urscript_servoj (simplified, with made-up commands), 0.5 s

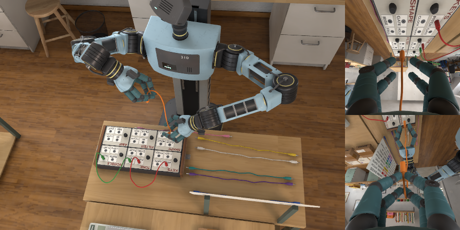R joints 126 24 -75 66 135 -91 -115, 444 -2 473, 3 67 -74, -100 4 0, 1, tips 19 -7 131, 19 11 131, -19 6 130, -19 -5 130. L joints 115 58 -108 119 -50 43 54, 431 40 193, 9 -76 -65, 99 12 0, 26, tips 18 22 131, 19 -21 131, -19 -22 131, -19 21 131. Torso joints 646. Base. Camera 965 296 1383, -45 -19 -87, -26 96 -8
right: servoj([2.1907, 0.4240, -1.3084, 1.1556, 2.3475, -1.5875, -2.0134])
right: rq_move(252)
right: set_thumb([0.019, -0.007, 0.131])
right: set_index([0.019, 0.011, 0.131])
right: set_middle([-0.019, 0.006, 0.130])
right: set_ring([-0.019, -0.005, 0.130])
left: servoj([2.0104, 1.0051, -1.8875, 2.0793, -0.8711, 0.7459, 0.9349])
left: rq_move(195)
left: set_thumb([0.018, 0.022, 0.131])
left: set_index([0.019, -0.021, 0.131])
left: set_middle([-0.019, -0.022, 0.131])
left: set_ring([-0.019, 0.021, 0.131])
set_torso([0.646])
set_base([0.000, 0.000, 0.0000])

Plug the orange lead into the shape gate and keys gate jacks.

right: rq_move(255)
right: set_thumb([0.019, 0.002, 0.127])
right: set_index([0.019, -0.004, 0.125])
right: set_middle([-0.019, -0.005, 0.124])
right: set_ring([-0.019, 0.005, 0.125])
left: servoj([1.8087, 1.1278, -1.7960, 2.1254, -0.7157, 0.6028, 0.6638])
left: rq_move(200)
left: set_thumb([0.018, 0.020, 0.131])
left: set_index([0.019, -0.020, 0.131])
left: set_middle([-0.019, -0.020, 0.131])
left: set_ring([-0.019, 0.020, 0.131])
